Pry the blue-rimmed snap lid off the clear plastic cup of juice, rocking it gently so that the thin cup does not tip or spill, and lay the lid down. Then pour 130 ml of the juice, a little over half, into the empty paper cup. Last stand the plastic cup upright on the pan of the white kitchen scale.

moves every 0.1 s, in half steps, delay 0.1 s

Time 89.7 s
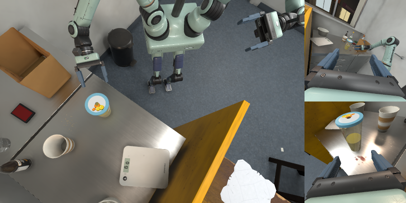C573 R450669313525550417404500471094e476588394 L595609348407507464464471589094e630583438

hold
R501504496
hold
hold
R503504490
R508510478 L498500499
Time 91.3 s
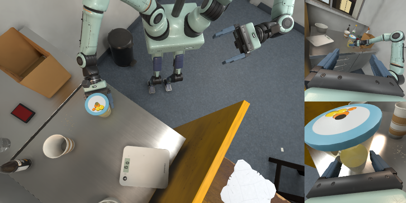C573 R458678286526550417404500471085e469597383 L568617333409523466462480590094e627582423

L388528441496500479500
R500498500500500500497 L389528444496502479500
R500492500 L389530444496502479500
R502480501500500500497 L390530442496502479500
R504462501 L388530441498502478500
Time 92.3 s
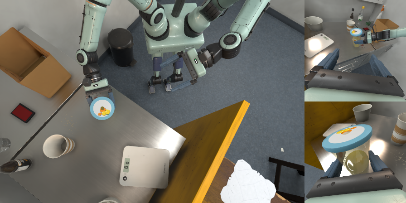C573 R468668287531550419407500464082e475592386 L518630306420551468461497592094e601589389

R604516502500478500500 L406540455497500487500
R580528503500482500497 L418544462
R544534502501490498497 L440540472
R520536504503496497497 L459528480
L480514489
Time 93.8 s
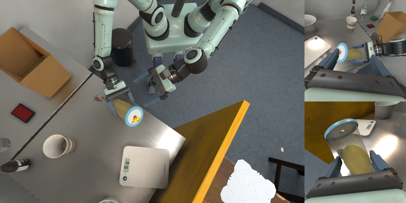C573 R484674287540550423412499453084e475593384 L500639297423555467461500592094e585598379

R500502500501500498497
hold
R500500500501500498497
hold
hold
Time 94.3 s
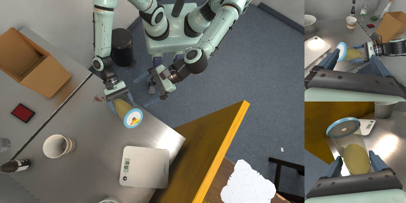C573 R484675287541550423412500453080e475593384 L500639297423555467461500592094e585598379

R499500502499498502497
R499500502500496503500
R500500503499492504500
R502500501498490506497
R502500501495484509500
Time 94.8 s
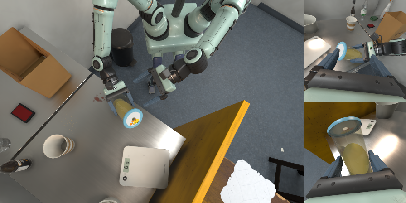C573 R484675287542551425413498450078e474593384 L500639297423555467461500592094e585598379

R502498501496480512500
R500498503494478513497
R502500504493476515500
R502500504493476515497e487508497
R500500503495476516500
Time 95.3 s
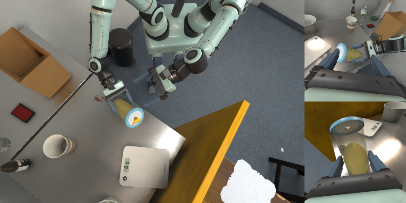C573 R484675288549552430424487437074e473595382 L500639297423555467461500592094e585598379

R500500503495476516500
R502500501493476515500
R502500504493476515497
R502500504493476515500
R502500504494474513500
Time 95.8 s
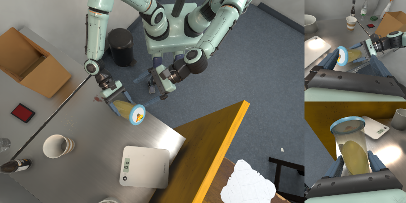C573 R484675289555554436437477426073e471596381 L500639297423555467461500592094e585598379

R503500503494474513500
R500500503493476515500
R500500503495476516500
R500500503495476516500
R502500504493476515500
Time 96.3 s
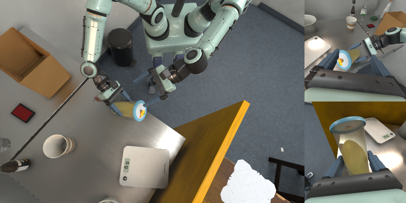C573 R485675289560559446457466416073e471598379 L500639297423555467461500592094e585598379

R500500503493476515500
R499500504493476515500
R500500503494476513500
R499500504494476513500
R500500503493476515500
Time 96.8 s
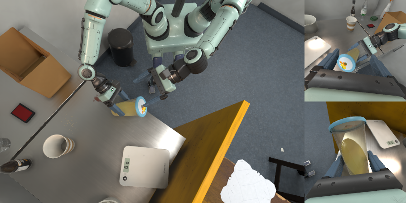C573 R485675290562562453475459412073e470600377 L500639297423555467461500592094e585598379

R500500503493476515500
R500500503493476515500
R499500504496476515500
R499500504495476516500
R499500504493476515500
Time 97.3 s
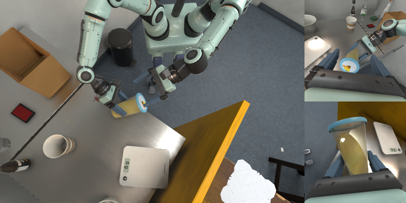C573 R485676291563568462496453412073e470601375 L500639297423555467461500592094e585598379

R500500503493476515500
R499502504493476515500
R500500503494474513500
R497500503494476513500
R499500502494476513500
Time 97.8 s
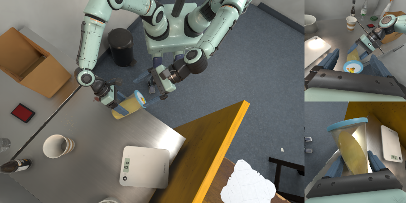C573 R485676292561573471520450416073e470602373 L500639297423555467461500592094e585598379

R497500503493476515500
R499500504493476515500
R499500504495476516500
R497502503495476516500
R497500503493476515500
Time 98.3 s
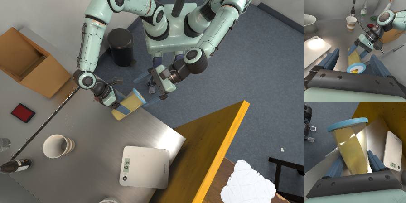C573 R484676292558578477539449423073e471603372 L500639297423555467461500592094e585598379

R497500503494476513500
R499500502494476513500
R499500502493476515500
R497502503493476515500
R497500503493476515500
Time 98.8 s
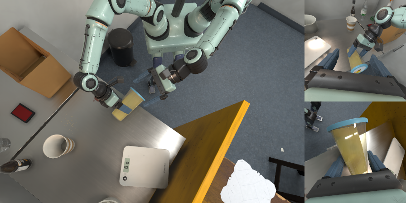C573 R484677293551584484559451436073e472603371 L500639297423555467461500592094e585598379

R497500503496474515500
R496500502496476515500
R496500502493476515500
R497500503493476515500
R497498503493476515500
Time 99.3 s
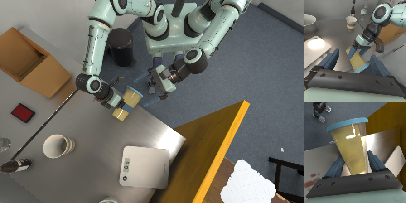C573 R483677293545589488574456449073e474603370 L500639297423555467461500592094e585598379

R497500503496476515500
R496500502494476513500
R496500502494476513500
R496500502493476515500
R496498502495476516500
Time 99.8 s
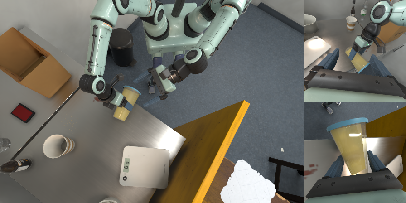C573 R482678294536593492587463467073e475602369 L500639297423555467461500592094e585598379

R496498502495476516500
R497500500496476515500
R496500502494476513500
R496500502494476513500
R496498502493476515500
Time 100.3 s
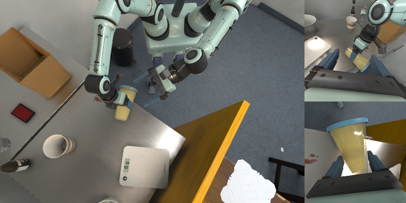C573 R481678294526596493595473486073e477601369 L500639297423555467461500592094e585598379

R497498500493474515500
R497500500495474516500
R496500502496476515500
R494500501496476515500
R494498501494476513500
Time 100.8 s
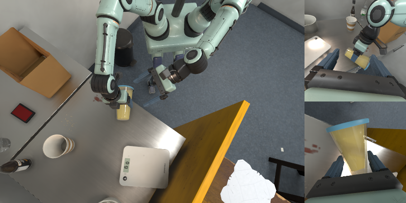C573 R481678294518598493598483503073e478600370 L500639297423555467461500592094e585598379

R496498499492476514500
R496498502489480507500
R493498505486486499500
R491496508482492491500
R490496510481498485500
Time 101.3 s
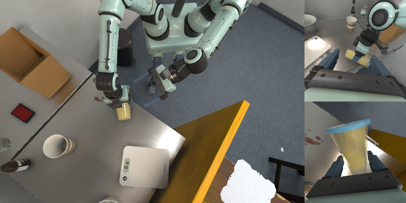C573 R479678295515598486597488520073e478597374 L500639297423555467461500592094e585598379

R490496510479500481500
R491498508479500481500
R491498508478500480500
R491498508479500481500
R492498509483500483500
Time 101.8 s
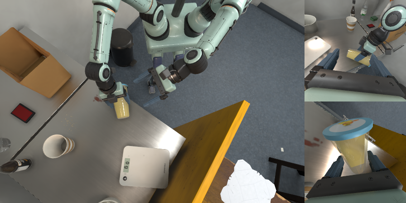C573 R477677296529591471595477522073e476594380 L500639297423555467461500592094e585598379

R494500508486500486500
R496500505490500490500
hold
R499498502497500497500
hold
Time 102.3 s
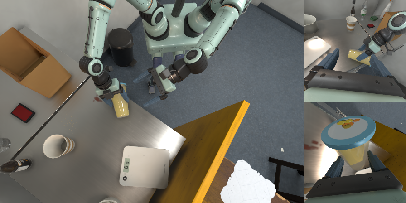C573 R476677297535587465593472524073e475594382 L500639297423555467461500592094e585598379

hold
hold
R500502500
R502506501500500500510
hold
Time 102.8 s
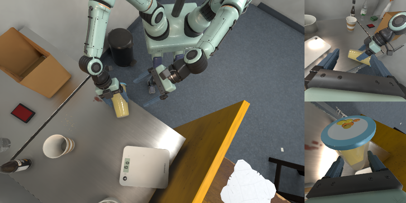C573 R476678297535587465593472524083e475594382 L500639297423555467461500592094e585598379

hold
hold
R500502500
R502506501
R502512501
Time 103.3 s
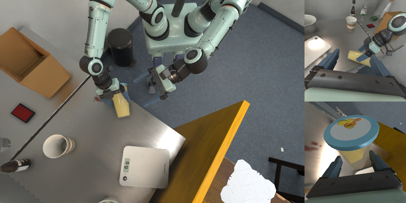C573 R477678298536587465593472524083e474594382 L500639297423555467461500592094e585598379

R503516503
R503518503
R503520503
R502518501
hold
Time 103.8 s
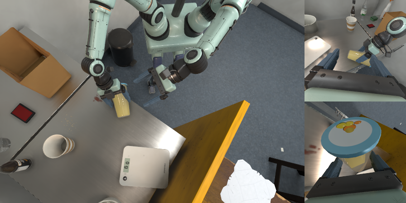C573 R477682298536587465593471524083e474594382 L500639297423555467461500592094e585598379

R499506502
hold
R499502502500500500497
hold
R497502500500498500497
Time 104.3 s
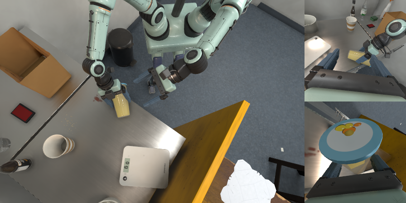C573 R478682298536586465593471524081e474594382 L500639297423555467461500592094e585598379

R498502499
R498502499500500500497
hold
hold
hold
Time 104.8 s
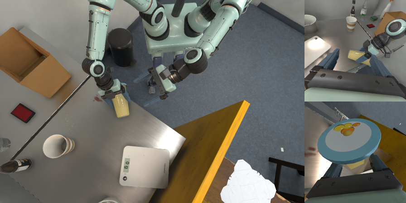C573 R477682298536586465593471524077e474595382 L500639297423555467461500592094e585598379

R498502499502502501500
R497500497503506500500
R495496496505514497500
R494492495508520493500
R492486494512528492497
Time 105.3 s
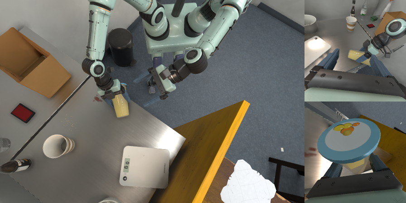C573 R477682298536587465593470519076e474594381 L500639297423555467461500592094e585598379

R492482494515534491500
R492480494516540490500
R491480492516540490500
R491482492514542489500
R491482492514540489500
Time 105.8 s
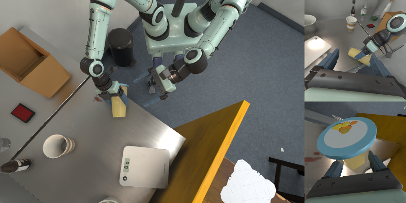C573 R475678296532588466592462491075e475594381 L500639297423555467461500592094e585598379

R491484492514540486497
R492484491511540483500
R493488492508540481500
R496488492505540478500
R495486493505540478500
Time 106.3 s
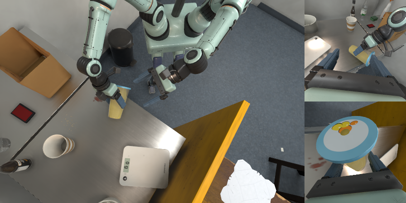C573 R473676295532588464580455460074e476594381 L500639297423555467461500592094e585598379

R496488492505540478500
R496488492505540478500
R498488490505538478500
R498486493506538477500
R498488493504538475500
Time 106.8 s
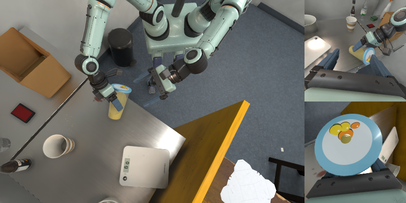C573 R473673293535583457553445435074e476593382 L500639297423555467461500592094e585598379

R499488494504538475500
R501488493504538475500
R502486494506536474500
R503486493506536474500
R502486494504536473500
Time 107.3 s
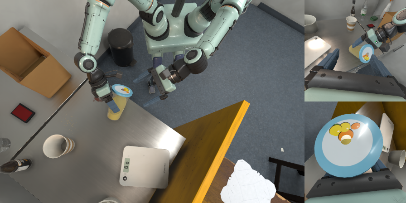C573 R473670291537579451521441422074e476592383 L500639297423555467461500592094e585598379

R504488495504536473500
R504488495505536471500
R507490495505536471500
R507490495505534471500
R508492496505534471500
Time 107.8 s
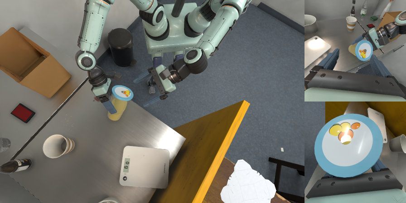C573 R474668290539573444490443418074e477591384 L500639297423555467461500592094e585598379

R507494495504534470500
R508494496505534468500
R510496498505532468500
R511496496505532468500
R511498496505532468500
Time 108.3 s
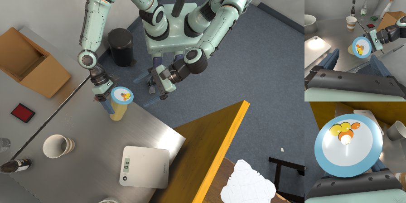C573 R476667289540566437455455423074e477590386 L500639297423555467461500592094e585598379

R511498496506530467500
R513500497506530467500
R513502497505530465500
R514502498505530465500
R513502497505528465500
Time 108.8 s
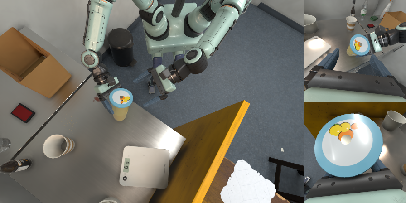C573 R478668288541560431431471434074e478590386 L500639297423555467461500592094e585598379

R513502497505528465500
R513504497504526467500
R511504499504524470500
R510504500504518475500
R507502501502514481500
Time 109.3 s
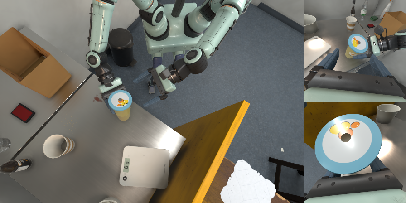C573 R481668288540553426414493449074e478590386 L500639297423555467461500592094e585598379

R506502499502508488500
hold
R500500500500502497500
R500498500
hold
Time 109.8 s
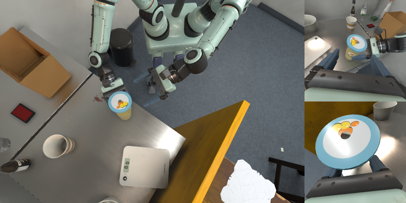C573 R482669288540551424412500453074e477590386 L500639297423555467461500592094e585598379

hold
R500500500502500501500
R502500501503500503500
R500504503509500505500
R502506504513498506500
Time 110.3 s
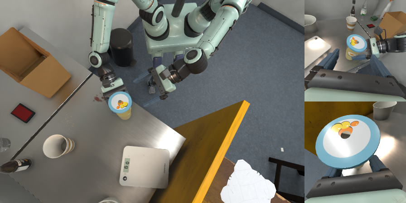C573 R482669288540553425412500453074e478590386 L500639297423555467461500592094e585598379

R499508504517500508500
R500506503518500509500
R497506503515500510500
R499506502511500506500
R499508502506500502500
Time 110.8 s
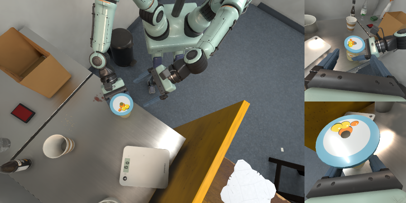C573 R482671289536564432412500453074e479589386 L500639297423555467461500592094e585598379

R502510501
R502508501
R502504501500500500514
hold
hold
